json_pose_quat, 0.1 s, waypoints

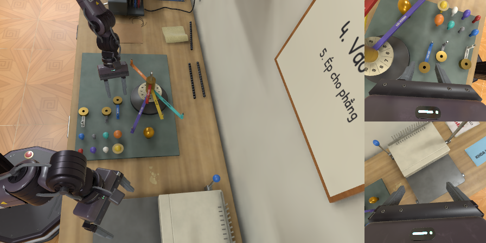R 596 -125 281, 48 -5 -88, -10 -99 0, 110. L 411 351 73, 27 -42 -87, -84 -54 0, 52. Base. Camera 672 -252 984, 3 52 -85, 96 22 16
{"right": {"position": [0.596, -0.125, 0.281], "rotation": [0.015, 0.968, -0.050, 0.246], "gripper": 0.110}, "left": {"position": [0.411, 0.351, 0.073], "rotation": [0.125, 0.847, -0.464, 0.225], "gripper": 0.052}, "base": [0.000, 0.000, 0.000]}

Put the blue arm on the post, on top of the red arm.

{"right": {"rotation": [0.016, 0.969, -0.050, 0.243]}, "left": {"position": [0.412, 0.352, 0.032]}, "base": [0.000, 0.000, -0.001]}
